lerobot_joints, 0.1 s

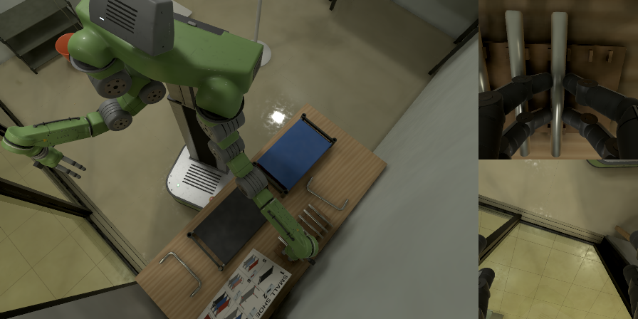R joints 33 -37 93 62 107 163 -16, 370 -387 239, 0 0 -100, 0 100 0, 126, tips 18 -74 147, 18 74 147, -18 74 147, -18 -74 147. L joints 64 8 38 42 33 -106 128, 292 621 22, 0 1 -100, 93 -38 0, 7, tips 18 11 146, 18 -12 146, -18 -12 146, -18 11 146. Torso joints 714. Base. Camera 437 383 1303, -33 -11 -94, -39 92 3
{"right_j1.pos": 33.2, "right_j2.pos": -36.7, "right_j3.pos": 92.7, "right_j4.pos": 61.8, "right_j5.pos": 106.7, "right_j6.pos": 162.9, "right_j7.pos": -16.5, "right_grip.pos": 100, "right_thumb_x.pos": 18.4, "right_thumb_y.pos": -73.8, "right_thumb_z.pos": 146.7, "right_index_x.pos": 18.4, "right_index_y.pos": 73.6, "right_index_z.pos": 146.7, "right_middle_x.pos": -18.4, "right_middle_y.pos": 73.6, "right_middle_z.pos": 146.7, "right_ring_x.pos": -18.4, "right_ring_y.pos": -73.6, "right_ring_z.pos": 146.7, "left_j1.pos": 63.6, "left_j2.pos": 7.8, "left_j3.pos": 37.6, "left_j4.pos": 42.3, "left_j5.pos": 33.5, "left_j6.pos": -105.7, "left_j7.pos": 127.8, "left_grip.pos": 5, "left_thumb_x.pos": 18.4, "left_thumb_y.pos": 10.6, "left_thumb_z.pos": 146.1, "left_index_x.pos": 18.4, "left_index_y.pos": -12.0, "left_index_z.pos": 145.9, "left_middle_x.pos": -18.4, "left_middle_y.pos": -12.1, "left_middle_z.pos": 145.8, "left_ring_x.pos": -18.4, "left_ring_y.pos": 10.6, "left_ring_z.pos": 145.6, "t1.pos": 713.7, "forward.pos": 0.0, "left.pos": 0.0, "turn_left.pos": 0.0}

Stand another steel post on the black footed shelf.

{"right_j1.pos": 33.1, "right_j2.pos": -36.7, "right_j3.pos": 92.9, "right_j4.pos": 61.7, "right_j5.pos": 106.6, "right_j6.pos": 163.0, "right_j7.pos": -16.5, "right_grip.pos": 100, "right_thumb_x.pos": 18.4, "right_thumb_y.pos": -73.8, "right_thumb_z.pos": 146.7, "right_index_x.pos": 18.4, "right_index_y.pos": 73.6, "right_index_z.pos": 146.7, "right_middle_x.pos": -18.4, "right_middle_y.pos": 73.6, "right_middle_z.pos": 146.7, "right_ring_x.pos": -18.4, "right_ring_y.pos": -73.6, "right_ring_z.pos": 146.7, "left_j1.pos": 63.6, "left_j2.pos": 8.2, "left_j3.pos": 36.9, "left_j4.pos": 41.9, "left_j5.pos": 33.2, "left_j6.pos": -105.2, "left_j7.pos": 127.7, "left_grip.pos": 0, "left_thumb_x.pos": 18.4, "left_thumb_y.pos": -6.9, "left_thumb_z.pos": 137.1, "left_index_x.pos": 18.4, "left_index_y.pos": 12.9, "left_index_z.pos": 132.8, "left_middle_x.pos": -18.4, "left_middle_y.pos": 12.7, "left_middle_z.pos": 133.5, "left_ring_x.pos": -18.4, "left_ring_y.pos": -13.0, "left_ring_z.pos": 133.4, "t1.pos": 713.3, "forward.pos": 0.0, "left.pos": 0.0, "turn_left.pos": 0.0}
